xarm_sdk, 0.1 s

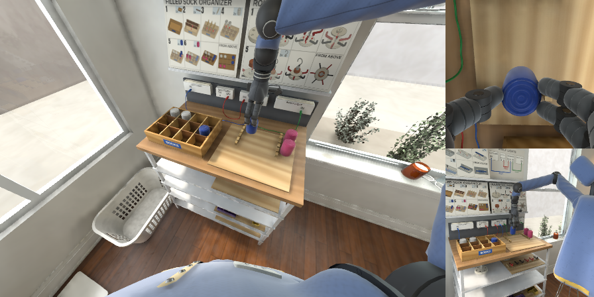R 704 -147 143, 1 0 -100, -90 44 0, 39, tips 0 -31 177, 15 30 178, -15 31 178. Camera 135 -6 548, 68 0 -73, 0 -100 0
arm.set_servo_cartesian([704.4, -146.8, 142.6, -179.9, 0.4, -115.9])
arm.set_gripper_position(218)
arm.move_thumb(0.0, -30.8, 176.7)
arm.move_index(15.2, 30.1, 177.5)
arm.move_middle(-15.2, 31.4, 178.1)

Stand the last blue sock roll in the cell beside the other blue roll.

arm.set_servo_cartesian([718.4, -111.0, 169.3, -179.9, 0.4, -122.9])
arm.set_gripper_position(135)
arm.move_thumb(0.0, -26.0, 175.6)
arm.move_index(15.2, 28.2, 177.1)
arm.move_middle(-15.2, 26.4, 177.1)
